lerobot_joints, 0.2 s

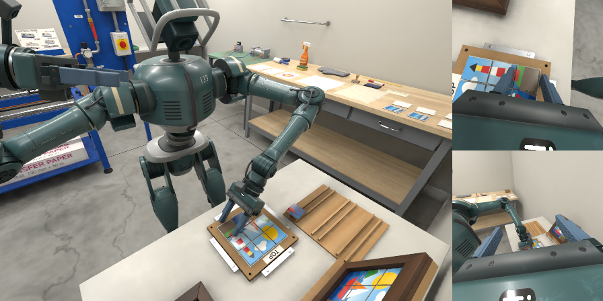R joints 51 69 1 114 -45 69 -33, 358 -226 488, 31 94 -17, 94 -27 23, 110. L joints 87 28 -113 102 -90 26 -16, 436 -36 32, 10 -65 -76, -99 -9 -6, 54. Torso joints 397. Base. Camera 786 -275 603, -69 44 -57, 54 84 1
{"right_j1.pos": 50.8, "right_j2.pos": 69.0, "right_j3.pos": 0.8, "right_j4.pos": 114.4, "right_j5.pos": -44.7, "right_j6.pos": 68.8, "right_j7.pos": -32.9, "right_grip.pos": 100, "left_j1.pos": 87.3, "left_j2.pos": 28.3, "left_j3.pos": -113.3, "left_j4.pos": 102.4, "left_j5.pos": -90.5, "left_j6.pos": 26.0, "left_j7.pos": -15.7, "left_grip.pos": 49, "t1.pos": 397.4, "forward.pos": 0.0, "left.pos": 0.0, "turn_left.pos": 0.0}

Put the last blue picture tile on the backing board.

{"right_j1.pos": 50.8, "right_j2.pos": 69.0, "right_j3.pos": 0.9, "right_j4.pos": 114.4, "right_j5.pos": -44.7, "right_j6.pos": 68.8, "right_j7.pos": -32.9, "right_grip.pos": 100, "left_j1.pos": 87.8, "left_j2.pos": 28.7, "left_j3.pos": -113.1, "left_j4.pos": 102.9, "left_j5.pos": -90.2, "left_j6.pos": 26.3, "left_j7.pos": -15.6, "left_grip.pos": 57, "t1.pos": 397.4, "forward.pos": -0.2, "left.pos": 0.0, "turn_left.pos": 0.0}
